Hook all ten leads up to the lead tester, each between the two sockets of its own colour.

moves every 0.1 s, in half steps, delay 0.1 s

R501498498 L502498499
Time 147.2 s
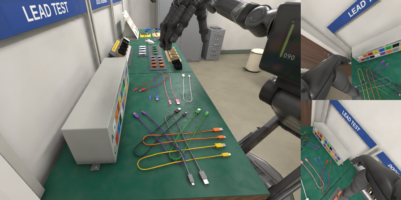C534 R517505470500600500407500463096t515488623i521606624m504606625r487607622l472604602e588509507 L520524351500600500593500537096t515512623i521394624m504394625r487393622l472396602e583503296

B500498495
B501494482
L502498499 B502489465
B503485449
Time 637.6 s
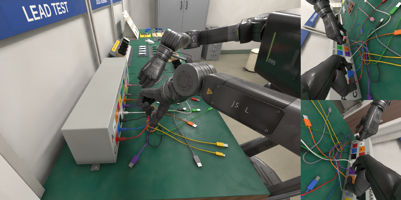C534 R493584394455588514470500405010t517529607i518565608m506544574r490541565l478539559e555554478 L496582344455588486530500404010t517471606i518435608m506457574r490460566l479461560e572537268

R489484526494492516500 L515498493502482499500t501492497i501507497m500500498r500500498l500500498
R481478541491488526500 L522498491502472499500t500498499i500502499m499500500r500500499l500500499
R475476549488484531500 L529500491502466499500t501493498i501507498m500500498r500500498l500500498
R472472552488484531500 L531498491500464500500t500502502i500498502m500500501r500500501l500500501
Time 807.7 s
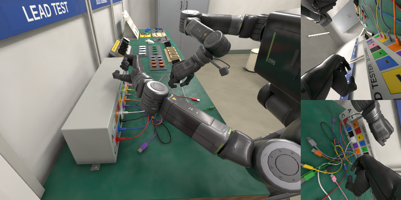C534 R528584399488591539405500469006t518532606i518562608m506543574r490540566l478539560e547530467 L467556385409498542459523412010t517471606i517435608m506457575r490460566l479461560e563574299

R529504491500538500500e486474446
R531506491500538500500e488476441
R529506491502538499500e491476442
R529506491502538499500e493480442
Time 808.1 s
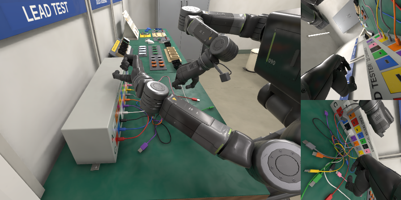C534 R534586398498591540400500495006t518532606i518562608m506543574r490540566l478539560e544525457 L467556385409498542459523412010t517471606i517435608m506457575r490460566l479461560e563574299

R531506491500538500500e494480447
R531508491500538500500e497482449
R529506491500540500500e499480454
R529506491500540500500e501482454
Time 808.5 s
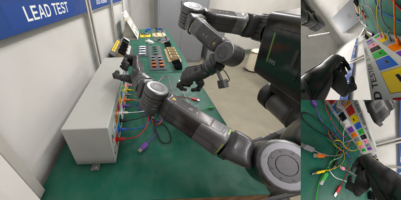C534 R540588396509591540402500521006t518532606i518562608m506543574r490540566l478539560e543521446 L467556385409498542459523412010t517471606i517435608m506457575r490460566l479461560e563574299

R529508491500538500500e502482458
R529506491500538500500e503480461
R529506491500538500500e505480461
R531506493500538500500e507482460
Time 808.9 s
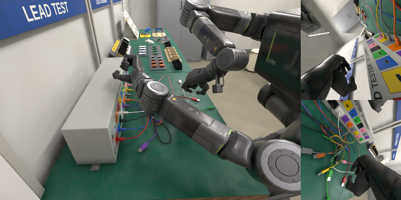C534 R545589394518591537410500543006t518532606i518562608m506543574r490540566l478539560e544517437 L467556385409498542459523412010t517471606i517435608m506457575r490460566l479461560e563574299

R529506493500538500500e507482467
R531508491500540500500e503496474
R529508491500540500500e500510479
R529506491500540500500e497522489
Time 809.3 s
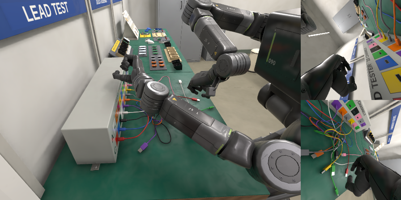C534 R552591391528591530427500568006t518532606i518562608m506543574r490540566l478539560e545515430 L468556385409498542459523412010t517471606i517435608m506457575r490460566l479461560e563574299

R529506493499538498500e494532495
R531508493499538498500e494532500
R527506494500534500500e496526499
R524506495500530500500e496528501
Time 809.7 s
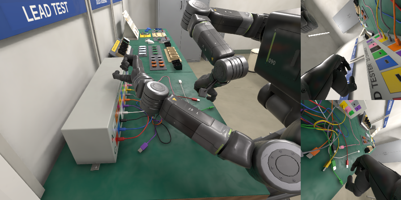C534 R557593390534591522445500584006t518532606i518562608m506543574r490540566l478539560e544520429 L467556385409498542459523412010t517471606i517435608m506457575r490460566l479461560e563574299

R520504496500524500500e495528506
R514502498500518500500e497518503
hold
hold
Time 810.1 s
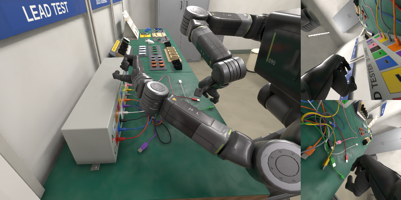C534 R561594388538591516462500592006t518532606i518562608m506543574r490540566l478539560e543524429 L467556385409498542459523412010t517471606i517435608m506457575r490460566l479461560e563574299

hold
hold
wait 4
R503522503504500501500e498528494
R503542503508498500500e498552488
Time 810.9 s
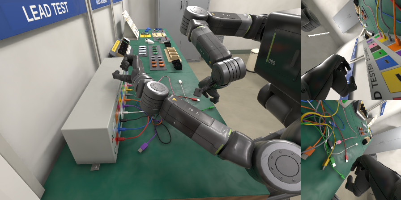C534 R561594388538591516462500592006t518532606i518562608m506543574r490540566l478539560e543524429 L467556385409498542459523412010t517471606i517435608m506457575r490460566l479461560e563574299

R502550501510496499500e501554481
R502542499508496500500
R502532501506498500500
R502522501
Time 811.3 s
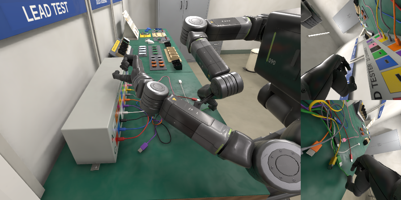C534 R561603389538590523460494591006t518532606i518562608m506543574r490540566l478539560e543533426 L467556385409498542459523412010t517471606i517435608m506457575r490460566l479461560e563574299

R502518501
R502516501e501520502
R502510501
hold
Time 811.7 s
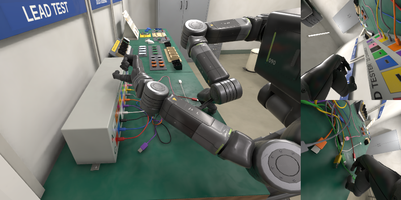C534 R561607388538589524460493591006t518532606i518562608m506543574r490540566l478539560e544537424 L468556385409498542459523412010t517471606i517435608m506457575r490460566l479461560e563574299

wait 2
Rt500504500i501495500
hold
Ri500494500
Rt500502500i500495500
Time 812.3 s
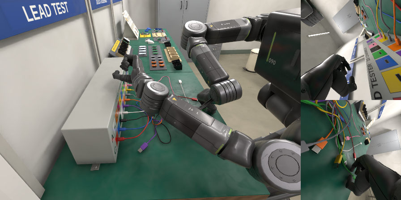C534 R561608388538590523460493591002t517535606i519559608m506543574r490540566l478539560e544538425 L467556385409498542459523412010t517471606i517435608m506457575r490460566l479461560e563574299

Ri500495500
Rt500502500i501495499
Rt500503500i501495499
Rt500503500i501495499
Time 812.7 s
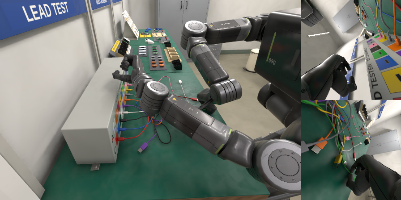C534 R561607389538590523460493591000t517537606i519553608m506543574r490540566l478539560e544538425 L468556385409498542459523412010t517471606i517435608m506457575r490460566l479461560e563574299

Rt500504500
Rt500505499i500495498
Rt500502498i500497498l501500499
Rt501506496i501494496m500500498r500500498l501500498
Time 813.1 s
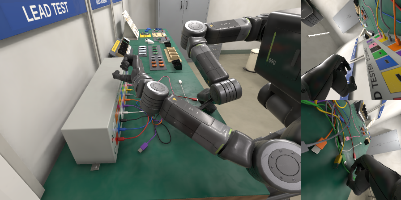C534 R561607388538590523460493591000t517538607i519552609m506543574r490540566l478539560e544537425 L468556385409498542459523412010t517471606i517435608m506457575r490460566l479461560e563574299

Rt501509495i502491494m500500497r500500497l501500497
Rm500500497r500500497
Rm500500497r500500497l501500497
Rm500500497r500500497
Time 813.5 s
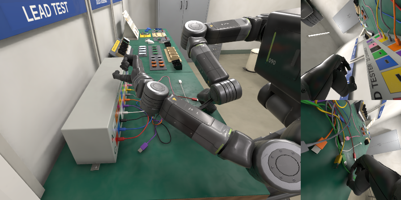C534 R561607389538590523460493591000t517538607i519552608m506544572r490540564l479539558e544538425 L468556385409498542459523412010t517471606i517435608m506457575r490460566l479461560e563574299

R503500503m500500497r500500497l500500498
Rm500500497r500500497l500500498
Rm500500497l500500498
R505500503m500500497r500501497l500501498
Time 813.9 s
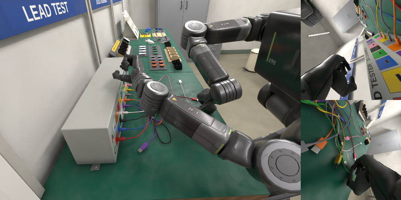C534 R561607389538590523460493591000t517538607i519552608m507544568r490540560l479540554e544538425 L467556385409498542459523412010t517471606i517435608m506457575r490460566l479461560e563573299

Rm500500497l500501498
R505500503
Rm500501498r500501499l500501499
R505500503l500501499
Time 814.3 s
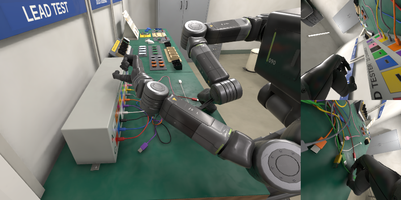C534 R561607389538590523460493591000t517538607i519552608m507544564r490541557l478540552e544538425 L467556385409498542459523412010t517471606i517435608m506457575r490460566l479461560e563574299

Rm500501499r500501499
Rr499501499
R503496503r499502499
R503488503
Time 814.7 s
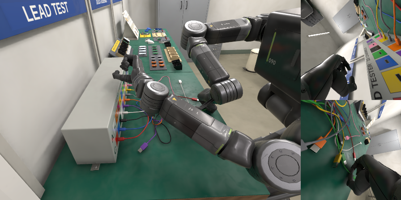C534 R562607389538590523460493591000t517538607i519552608m507545563r490542556l478542551e544538425 L467556385409498542459523412010t517471606i517435608m506457575r490460566l479461560e563574299

R502480501
R501472502t501506497i501493496e499474498
R501468502t501504498i501495497e499468498
R502464501m500500501r500500501l501500501e501466496
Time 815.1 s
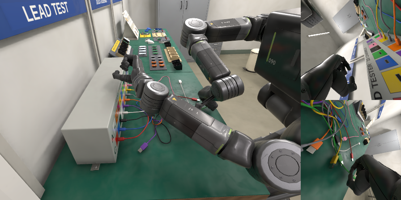C534 R562604389538590523460493591000t517538607i519552608m507545563r490543556l478542551e543535425 L467556385409498542459523412010t517471606i517435608m506457575r490460566l479461560e563574299

R502470501m500500502r500499502e500474500
hold
hold
hold
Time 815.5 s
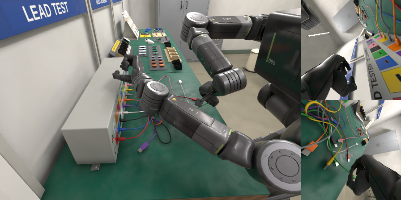C534 R562599389538590523460493591000t517538607i519552608m507545564r490542557l479542552e543530425 L468556385409498542459523412010t517471606i517435608m506457575r490460566l479461560e563574299

hold
Rl500499501
hold
R499492504500496500500t501507496i501493496m500499501r500500501 L502498508
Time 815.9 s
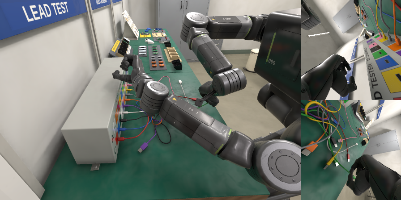C534 R562599389538590523460493591000t517538607i519552608m507545565r490542558l478541553e543530425 L468556385409498542459523412010t517471606i517435608m506457575r490460566l479461560e563574299

R495474512498490499500t502512493i503489492 L504498528499502498500
R488454522493482498500t503516490i504485489r500500499e500452529 L506500548499506496500
R483442532491474497500m500501499r500501498l500501499e505420538 L508500560499508496500
R478442538492466494500m500501498l500501498e512406538 L509500564499508496500
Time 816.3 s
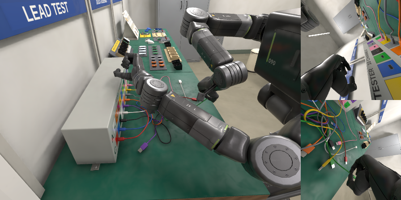C534 R560594392537590524452496588000t517539606i519552608m507544565r490542558l478541553e543526428 L468556391410500544457523413010t517471606i517435608m506457575r490460566l479461560e561573301

R481460539494464495500e516416531 L510500562499508496500
R482478539498464499500t503518489i504483488e516434524 L508500560499508496500
R485490540500462500500t503517490i504485489m500500499r500500499e516446524 L508500560499508496500
R485492540500462500500t502516490e512462532 L508498560498508499500
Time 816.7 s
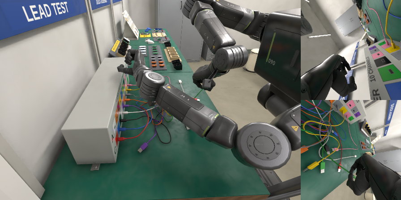C534 R556587399533590529434500575000t517539606i519552608m507545564r490543557l478542551e546509434 L469557402412502548454524415010t517471606i517435608m506457575r490460566l479461560e558571309

R485496540500462500500e507480538 L510502560497506497500
R483494541500464500500e507484544 L508498560499506496500
R485496540500464500500 L508498560499508496500
R485494540501462502500 L510502560499508496500
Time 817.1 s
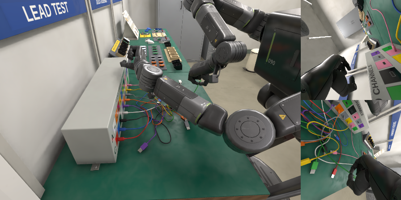C534 R552586408524590537415501553000t517539606i519552608m507545563r490543556l478542551e548503442 L471557415415505553450524417010t517471606i517435608m506457575r490460566l479461560e555569317

R484494538501462502500 L507500552499506498500
R484494538500464500500 L508498539499506498500
R484496538500464500500 L504498520
R484496536501464502500
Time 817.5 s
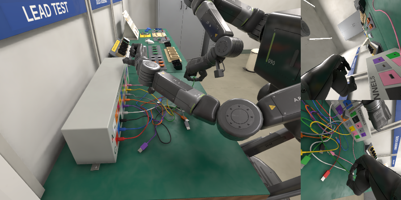C534 R548585416514590542404501530000t517539606i519552608m507545563r490543556l478542551e550501452 L472558425418507557446524419010t517471606i517435608m506457575r490460566l479461560e554568325

R483498532501462502500 L502498499
R478498530500462500500
R475502528500462500500e523508570
R472502525500464500500
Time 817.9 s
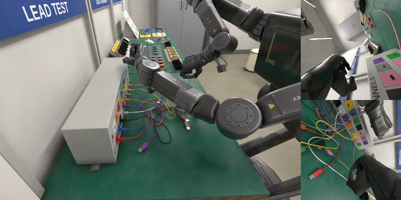C534 R543585423502590544400500504000t517539606i519552608m507545563r490543556l478542551e554499464 L472558425418507557446524419010t517471606i517435608m506457575r490460566l479461560e554567326

R473504523500464500500t503520487i504482486
R473502523500462500500t503518489i504483488r500501499e534524577
R472502523501462502500t502516490i503485489e537540587
R472504525499462502500t503518488i504483487e545550593
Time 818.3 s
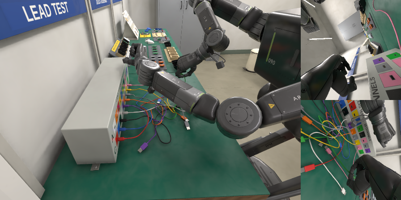C534 R537586428491590543402501478000t517539606i519552608m507545563r490543556l478542551e560502479 L472558425418507557446524419010t517471606i517435608m506457575r490460566l479461560e554567326

R472504523498462501500t503521486i504481485e552550589
R472502523500464500500t504524483i505478482e556546581
R472504523500464500500t504526480i506476478e557550571 L503498497
R469502522500462500500t505527478i507475476e560548566
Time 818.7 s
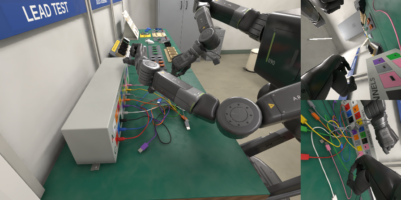C534 R530588433480590539411501454000t518539606i519552608m507545563r490544555l478542551e569511496 L472558426418507557446524419010t517471606i517435608m506457575r490460566l479461560e554567326

R472502523500462500500t504525480i506476479e564542558
R474506525500462500500t505528477i507474475e556538548
R471506521501462502500t506529475i508473473e551528537
R466502519499462502500e542520527
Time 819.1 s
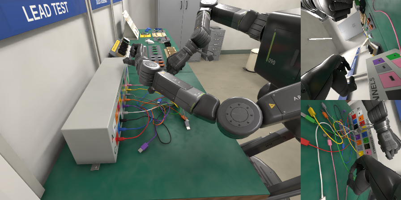C534 R524589437471590533426501433000t517540606i519552608m507545563r490544555l478542551e580520507 L472558426418507557446524419010t517471606i517435608m506457575r490460566l479461560e554567326

R467506514500462500500e532520522
R467508514500462500500
R466508512501462502500t506529474
R467510510501462502500e508510506
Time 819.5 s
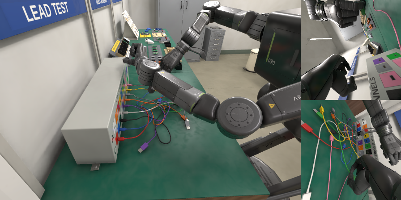C534 R516591440464590524446501416000t518540606i519552608m507545563r490544555l478542551e587524511 L472558425418507557446524419010t517471606i517435608m506457575r490460566l479461560e554567326

R467510508501462502500t505527477i507473475e498514501
R467510510501462502500t504524481i506476479m500500499l500501499e493512498
R466508510501462502500t504522483i506477481
R466508510501462502500t503519486i504480485m500501498
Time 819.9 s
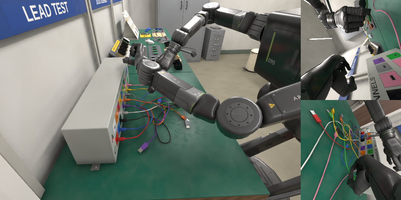C534 R509593442458590514469500405000t518540606i519552608m507545562r490544555l478542550e587525512 L472558426418507557446524419010t517471606i517435608m506457575r490460566l479461560e554567326

R465508509501462502500t502515490i503484489m500501499
R465510509501462502500
R462510507500464500500i503484488m500500501
R457510503501468502500l501499501
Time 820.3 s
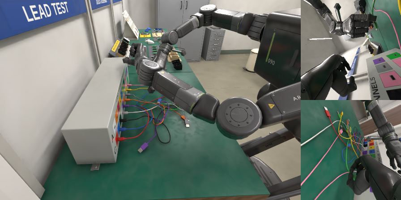C534 R501596444455589503493500400000t518540607i519552609m507546561r490544555l478543550e583528510 L472558425418507557446524419010t517471606i517435608m506457575r490460566l479461560e554567326

R447508497499474502500
R439510491499482502500
R432510489501488502500e442518455
R440508489e449512457
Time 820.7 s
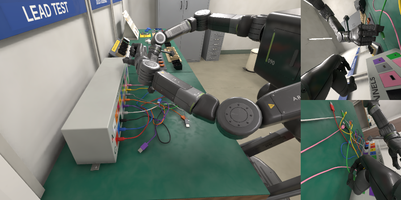C534 R490598443455589495510500400000t518540607i519552608m507546562r490544555l478542551e574533504 L472558425418507557446524419010t517471606i517435608m506457575r490460566l479461560e554567326

R465502494501498502500e471506473
hold
R502496499
R504498499501500502500m500499501
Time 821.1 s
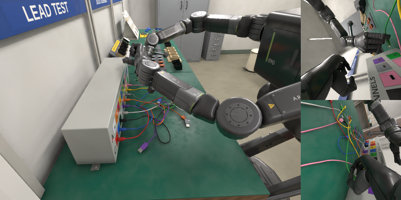C534 R483599442454589495511500401000t518540607i519552608m507546562r490544555l478542551e568535499 L472558425418507557446524419010t517471606i517435608m506457575r490460566l479461560e554567326

hold
hold
R486500496500498500500
R474502495
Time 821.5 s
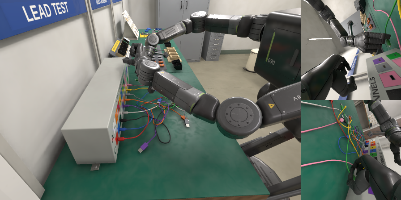C534 R483599442454588495511500401000t518540607i519552608m507545563r490544555l478542551e568535499 L472558425418507557446524419010t517471606i517435608m506457575r490460566l479461560e554567326

R477502494500498500500
R491498497
hold
hold
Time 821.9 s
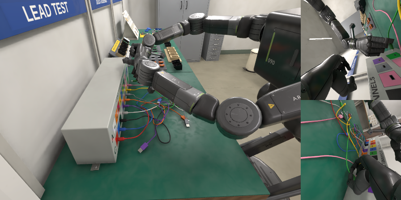C534 R479600442454588494513500401000t518540607i519552608m507545563r490544555l478542551e565536496 L472558425418507557446524419010t517471606i517435608m506457575r490460566l479461560e554567326

hold
hold
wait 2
R503496497
R503494495
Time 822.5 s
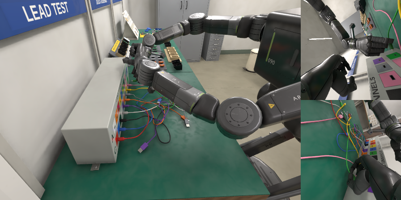C534 R479600442454588494513500401000t518540607i519552608m507545563r490544555l478542551e565536496 L472558425418507557446524419010t517471606i517435608m506457575r490460566l479461560e554567326

hold
R501496498
hold
hold
